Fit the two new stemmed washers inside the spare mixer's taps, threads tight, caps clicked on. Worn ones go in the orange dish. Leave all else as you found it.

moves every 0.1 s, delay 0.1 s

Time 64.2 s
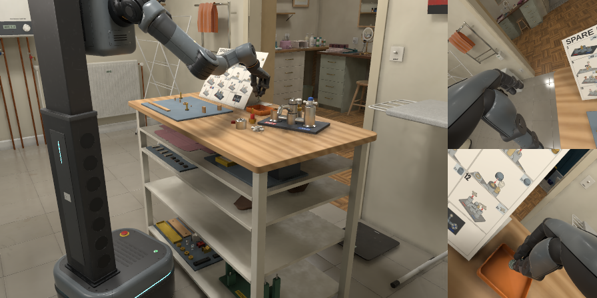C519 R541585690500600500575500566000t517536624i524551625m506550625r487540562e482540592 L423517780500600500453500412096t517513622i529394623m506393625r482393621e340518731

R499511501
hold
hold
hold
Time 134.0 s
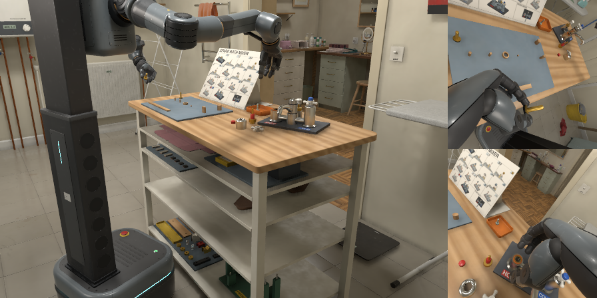C519 R539552623481598511550500587042t517517624i526576625m506576624r487540567e471510536 L407571714496528404420441486006t517470624i525440625m506455565r487458558e309515723

R472495547500492496500 L552501491487490489500e527529497
R468495545500492497500 L553501490487490489500
R466495543500492497500 L553501490488490489500
R464496541499493496500 L552501490488490490500
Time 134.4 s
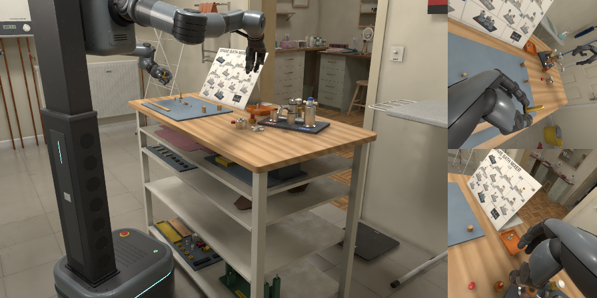C519 R526550644485599508538499592042t517517624i526576625m506576624r487540567e477507540 L431570709512508401413452486006t517470624i525440624m506455565r487458558e321528722

R463495540499493496500 L552500489488490490500
R462495540500492497500 L553501489488490489500
R463496540500492497500 L552502490488490489500
R463496541500492497500 L551502490489490490500e540519481
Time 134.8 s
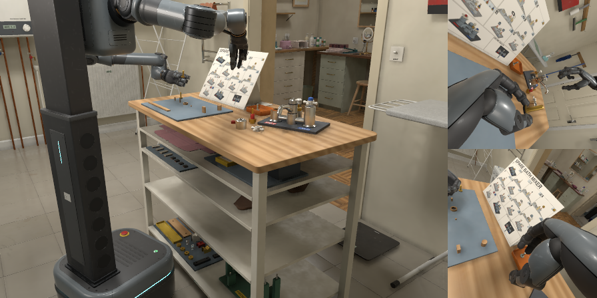C519 R510548661490599504527499596042t517517624i526576625m506576624r487540567e484504547 L454569705525487404409464482006t517470624i525440624m506455565r487458558e337541715

R463495541500493497500 L545501490490491491500e538514482
R463495540500493497500 L534501493492493494500
R462496540500492497500 L521501495495495496500
R461496540499492497500 L509501498
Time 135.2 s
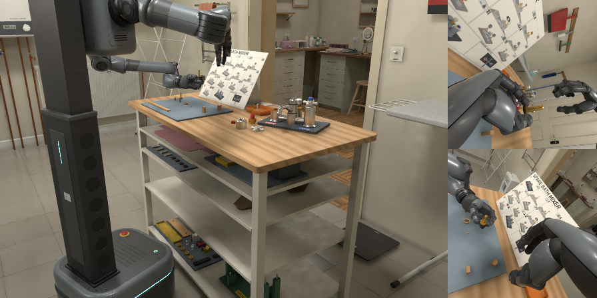C519 R494547679494600502516499599042t517517624i526576625m506576624r487540567e492508561 L472569701532470410407472476006t517470624i525440624m506455565r487458558e354547708

R462495540499492497500
R465496538500492497500
R470500531500494497500
R481508519500497498500
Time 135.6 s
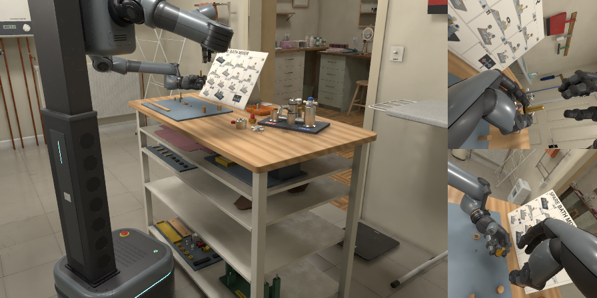C519 R478545695499600500504500600042t517517624i526576625m506576624r487540567e496516582 L473569701533469411407473475006t517470624i525440624m506455565r487458558e356548706

R491513509
R497509502
hold
hold
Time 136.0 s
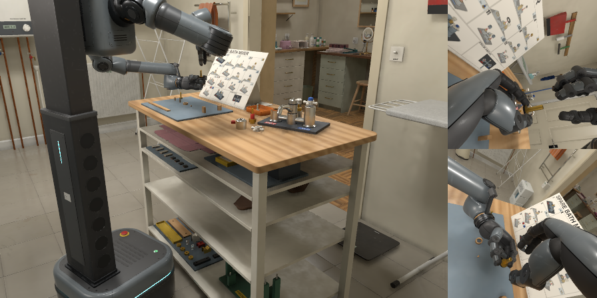C519 R475549699500600500503500600042t517517624i526576625m506576624r487540567e495520589 L473569701533470411407472475006t517470624i525440624m506455565r487458558e356548706

hold
hold
R497504502499499501500t500502500i500499500m500499500
R495509504498499502500t500505500i500495500m500495500
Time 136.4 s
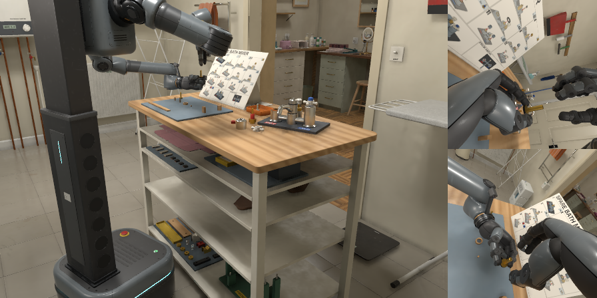C519 R474550699499600499502501600042t517518624i526576625m506576624r487540567e495521589 L473569701533470411407473475006t517470624i525440624m506455565r487458558e356548706

R496513504t500505500
R497514503499500501500t500505500i500495500m500495500
R498514501t500504500i500496500m500496500
R499511500t501510498i500495499m500496499r500500499
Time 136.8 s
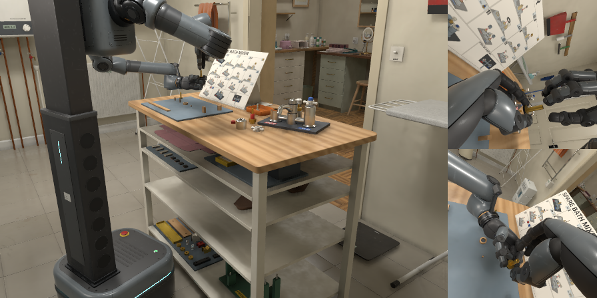C519 R473556701497600498502503600030t517524624i526570625m506570624r487540567e494523591 L473569701533470411407472475006t517470624i525440624m506455565r487458558e356548706

R500506499t500501500i500499500m500499500
Rt500507498i500496499m500496499
R500500500t501516495i499491498m500491497r500500497 Lt501491498i500506499
Rt500502500i500499500m500499500r500500501
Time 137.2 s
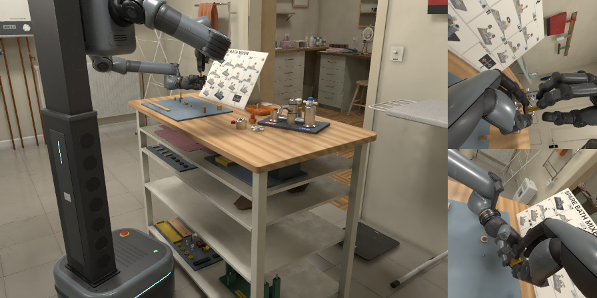C519 R473557701497600498502502600020t517530622i525566624m506566624r487540566e494524590 L473569701533470411407472475006t517470624i525440625m506455565r487458558e356548706

Rt499495502i500502501m500501502r500500501
R500501500t499494503i500500501m500500502
R500502500t499500502i500498501m500497501
R500502500t500503500i500497500m500495500
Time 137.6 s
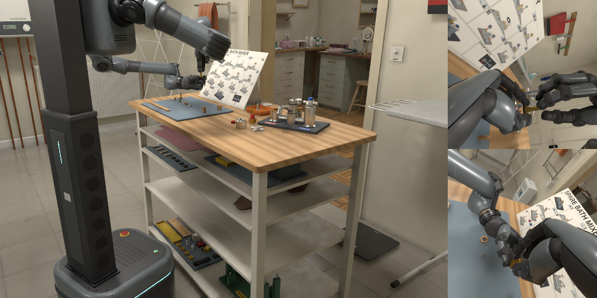C519 R473557701497600498502502600017t517531623i525564624m506564624r487540566e494524590 L473569701533470411407472475005t516468623i525438625m506455565r487458558e356548706

Rt500505500i500496500m500495500 Li499508497
Rt500505500i500495500m500495500
Rt500504500m500495500
Rt500504500i500495500m500495500
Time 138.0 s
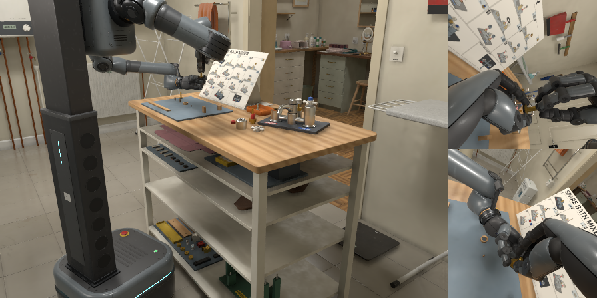C519 R473558701497600498502502600006t517536624i525559625m506558625r487540566e494524590 L473569701533470411407472475005t516468624i525439625m506455565r487458558e356548706

Rt500505500i500495500m500495500
Ri500495500m500495500
Rt500501499i500499499m500499499
Rt501504498i500499499m500499498r500500499 Lt502494499i499506499
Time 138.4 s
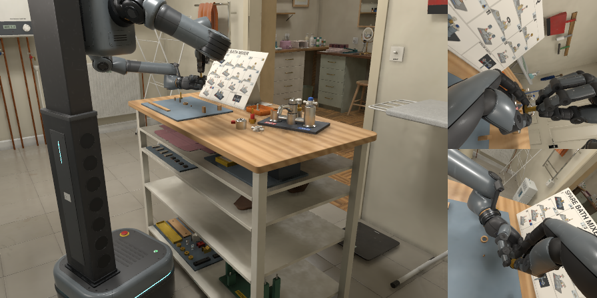C519 R473558701497600498502502600000t517538624i524555625m506553625r487540566e494524590 L473569701533470411407472475005t516468624i525439625m506455565r487458558e356548706

Rr500500497 Lt501498500i500502500
Rt500505499i500497500m500497500 Lt500501500i500499500
Rm500497500r500500497 Lt500501500
Lt500502499i500498499
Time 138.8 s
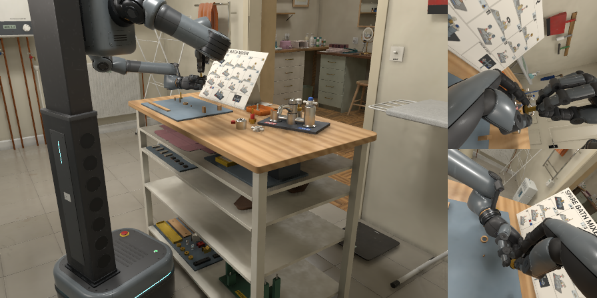C519 R473558701497600498502502600000t517539623i524556625m506553625r487540564e494524590 L473569701533470411407473475007t516470624i525438625m506455565r487458558e356548706

Lt500502500i500498500
Lt500505500i500494500m500500501r500500501
Lt501508500i501492500m500501505r500501505
Lt501506500m500501507r500502506
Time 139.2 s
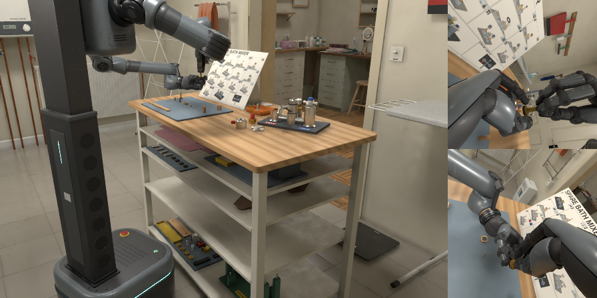C519 R473558701497600498502502600000t517539624i524555625m506553625r487540562e494524590 L473569701533470411407472475013t516474624i525433625m506455566r487458559e356548706

Ri500497499r500501499 Li500497500m500501507r500501505
Lr500501504
hold
Lm500500501r500500502
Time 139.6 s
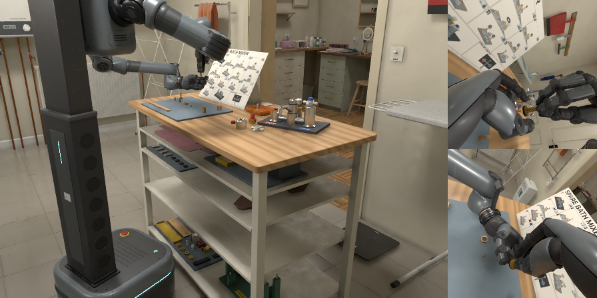C519 R473558701497600498502502600000t517539624i524555625m506553625r487541562e494524590 L473569701533470411407472475019t517478624i526429625m506456574r487460565e356548706

hold
Lm500500501
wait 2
R504500490 L497501510
R511500480 L492501522
R520502472 L484500532
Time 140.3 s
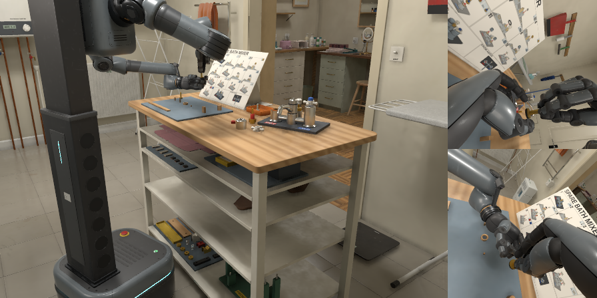C519 R474558698498600498502502600000t517539624i524555625m506553625r487541561e494523588 L472570704533469411407472475019t516478624i526429625m506456575r487460567e356548706

R529503467 L477499539500499500500
R537504466 L473495538504495501500
R542506467500501500500 L470491534509491503500e459493514
R544506468 L465487533511490504500
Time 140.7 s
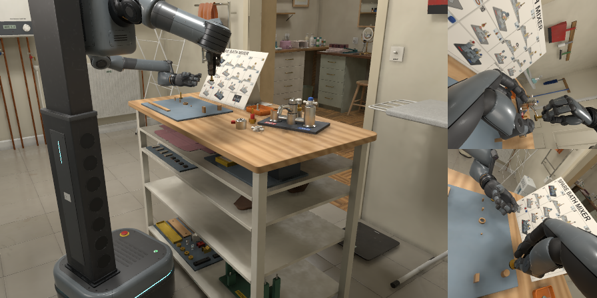C519 R488560684498600498502502600000t517539624i524555625m506553625r487541561e494516572 L463568720538474411409472469019t516478624i526429625m506456575r487460567e352545710

R545506468500501499500 L460484535512490504500
R544506468 L459484535512489503500
R545507468500501500500 L459484536511489503500
R546507468500501500500 L460484536511490504500e459479504
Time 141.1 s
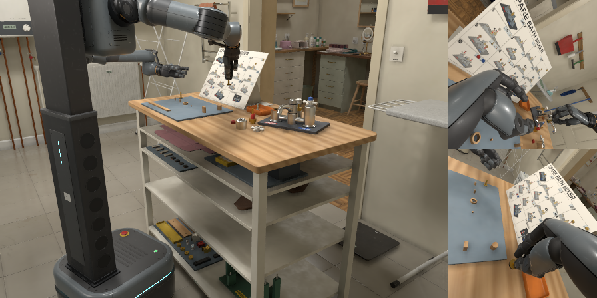C519 R508562670498600499503501600000t517539624i524555625m506553625r487541561e492506560 L446563736554493416418475449019t516478624i526429625m506456575r487460567e330540715

R545506468500501499500 L460483536511490504500e462477504
R545506468500501499500 L460484536511489503500e464478500
R544507468 L460485536511489503500
R545507467500501500500 L460484537511489504500
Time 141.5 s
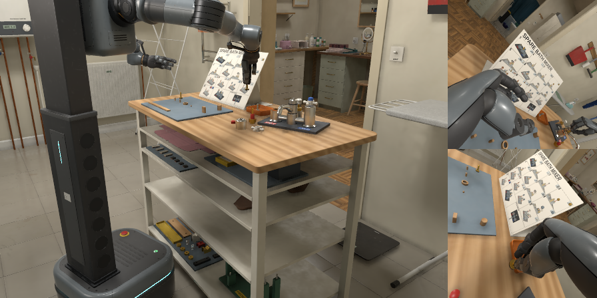C519 R528565656499600500505500600000t517539624i524555625m506553625r487541561e490499555 L429556752567510426429480433019t517478624i526429625m506456575r487460567e313531716

R544507468 L461484535511490504500
R545507468500501499500 L461484535511490503500
R542508470 L461485534511490503500e478478495
R532513477 L462485533511490503500e481479495
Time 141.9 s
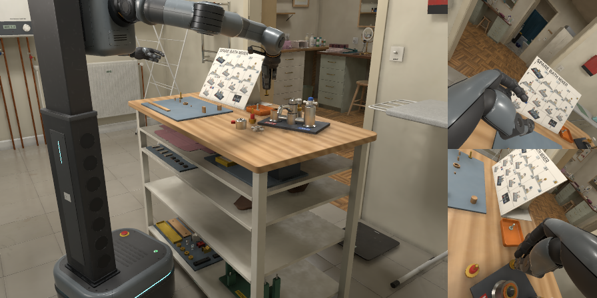C519 R550569641499600500506500600000t517539624i524555625m506553625r487541561e489503555 L409549771578527443443491418019t516478624i526429625m506456575r487460567e298519714

R520519485 L465486532510490503500
R509519493 L473490525507492503500
R503514499 L482493517505495502500
R500508500 L490496509
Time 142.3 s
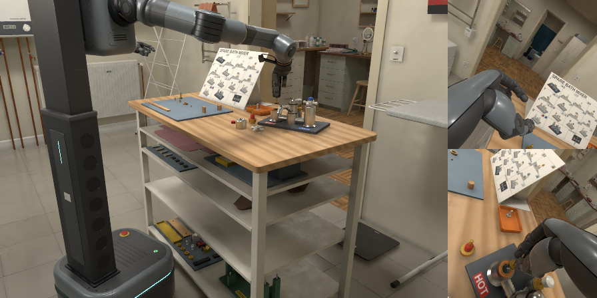C519 R555576637499600500506500600000t517539624i524555625m506553625r487541561e490507558 L398545782582536456453498412019t517478624i526429625m506456575r487460567e293514712

R499503500
hold
R500499500
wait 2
R499504499
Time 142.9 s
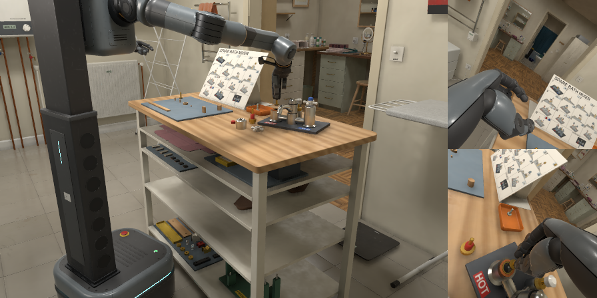C519 R555577637500600500506500600000t517539624i524555625m506553625r487541561e490508558 L396544783582537457454499411019t517478624i526429625m506456575r487460567e293513711

R499509498
R499510498 L500500500501500500500
R500507499
R500506499
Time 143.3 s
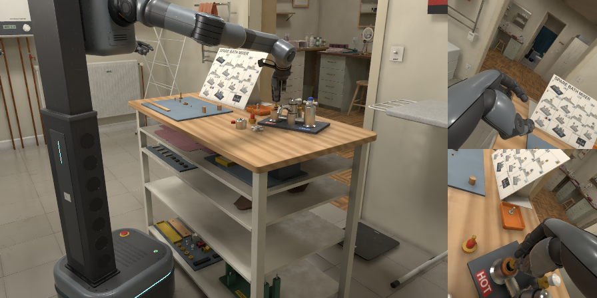C519 R555580636500600500506500600000t517539624i524555625m506553625r487541561e489510558 L396545783582537457454500411019t517478624i526429625m506456575r487460567e293513711

R500505500
hold
hold
hold
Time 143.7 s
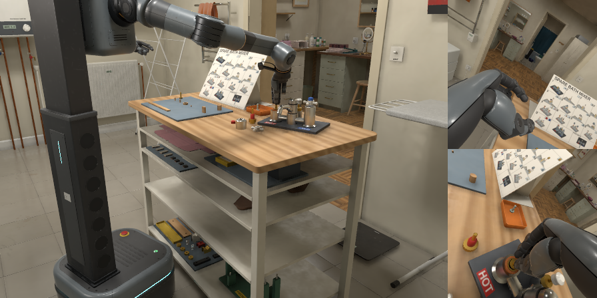C519 R555582636500600500506500600000t517539624i524555625m506553625r487541561e489511559 L396545783582537458454500411019t517478624i526429625m506456575r487460567e293514711

R499504500t501502499i500498499m500499499
R499509500t500499500i500499500m500499500
R500510500i500501500m500501500
R500507500t500499500i500502500m500502500
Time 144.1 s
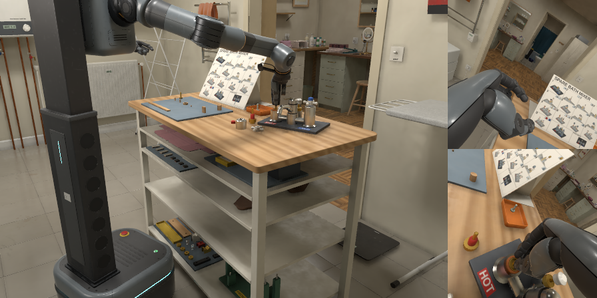C519 R555584636500600500507500600000t517538624i524555625m506553625r487541561e489512559 L396545783582537458454500411019t517478624i526429625m506456575r487460567e293514711

R500504499t500498500i500503500m500503500
Rt500497500i500504500m500504500
Rt500492500i501508500m500510500r500499502
Rt500488500i501512500m500513500r500499503
